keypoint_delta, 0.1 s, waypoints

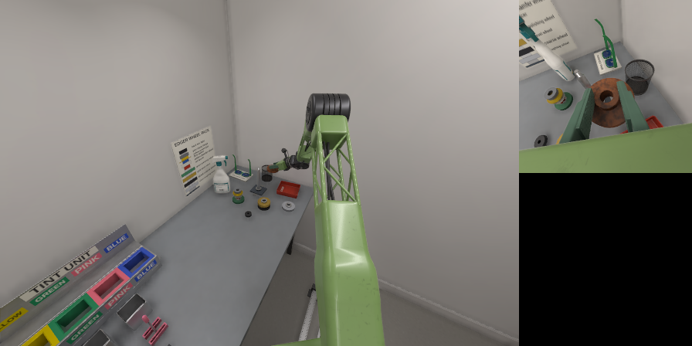R 84 643 1059, -68 50 54, 62 0 78, 37. Head -7 33. Camera 851, 0 55 83, 100 0 0

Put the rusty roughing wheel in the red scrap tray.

R536539499523500528476500469 E503501
